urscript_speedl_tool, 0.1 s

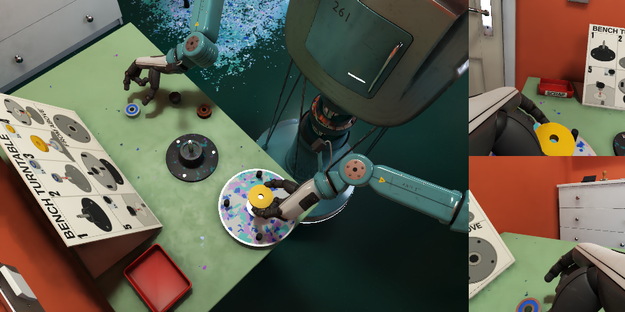R -229 839 560, -46 70 -54, -76 0 65, 35, tips 15 12 124, 15 82 125, 6 44 74. L 99 813 262, -66 67 34, 46 0 89, 34, tips 15 -13 124, 15 -79 125, 7 -45 63. Base. Camera 899, 4 91 41, 100 -4 0

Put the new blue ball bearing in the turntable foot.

speedl(in_tool([0.000, 0.000, 0.000, 0.00, 0.00, 0.00]), a=5) # right
rq_move(161) # right
set_thumb([0.000, 0.000, 0.000]) # right
set_index([0.000, 0.000, 0.000]) # right
set_middle([0.000, 0.000, 0.000]) # right
speedl(in_tool([0.000, 0.000, 0.000, 0.00, 0.00, 0.00]), a=5) # left
rq_move(203) # left
set_thumb([0.000, 0.000, 0.000]) # left
set_index([0.000, 0.000, 0.000]) # left
set_middle([0.000, 0.000, 0.000]) # left
set_base([0.000, 0.000, 0.00])
